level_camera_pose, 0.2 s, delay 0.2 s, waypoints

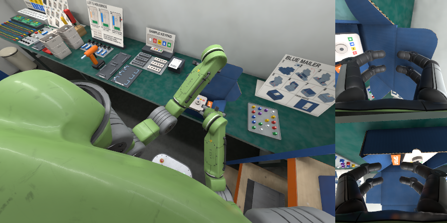R 267 600 318, 32 73 61, -89 1 46, 36, tips 18 -26 130, 18 26 130, -18 26 131, -18 -26 131. L 240 469 507, 28 77 57, 35 -63 69, 22, tips 18 19 131, 18 -19 130, -18 -19 131, -18 19 130. Base. Camera 723, 0 88 47, 100 0 0
R567650329532573561411501546036t500500500i500500500m500500500r500500500 L560617377528577557535437569022t500500500i500500500m500500500r500500500 B500500500

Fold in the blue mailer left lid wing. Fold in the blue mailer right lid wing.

R577652332517593532411501546036 L568620394529577557536436568022t501500500i500501500m500500499 B501500500
